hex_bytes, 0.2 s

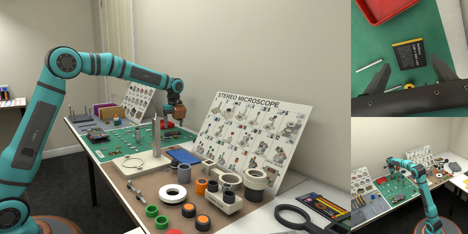R -11 354 1213, -1 100 0, 94 1 35, 79. Base. Camera 1182, 0 24 97, 100 0 0

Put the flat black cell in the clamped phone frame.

80080989F80080080048E800800800
